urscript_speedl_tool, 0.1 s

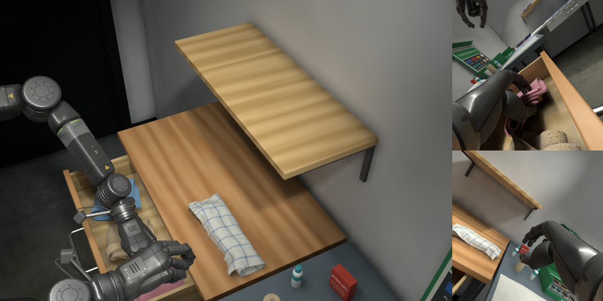R -95 811 553, 56 74 37, 62 -67 40, 22, tips 15 28 124, 23 66 125, 6 66 125, -10 40 66, -21 39 60. L -213 1061 700, 22 90 -38, -45 44 78, 34, tips 15 -22 124, 23 -72 125, 6 -72 125, -10 -41 62, -21 -39 59. Base. Camera 1771, 0 68 73, 100 1 0

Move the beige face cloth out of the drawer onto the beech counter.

speedl(in_tool([0.000, 0.000, 0.000, 0.00, 0.00, 0.00]), a=5) # right
rq_move(196) # right
set_thumb([0.000, 0.000, 0.000]) # right
set_index([0.000, 0.000, 0.000]) # right
set_middle([0.000, 0.000, 0.000]) # right
set_ring([0.000, 0.000, 0.000]) # right
set_little([0.000, 0.000, 0.000]) # right
speedl(in_tool([-0.005, 0.005, -0.012, -0.13, 0.03, -0.02]), a=5) # left
rq_move(168) # left
set_thumb([0.000, 0.000, 0.000]) # left
set_index([0.000, 0.000, 0.000]) # left
set_middle([0.000, 0.000, 0.000]) # left
set_ring([0.000, 0.000, 0.000]) # left
set_little([0.000, 0.000, 0.000]) # left
set_base([0.000, 0.000, 0.00])
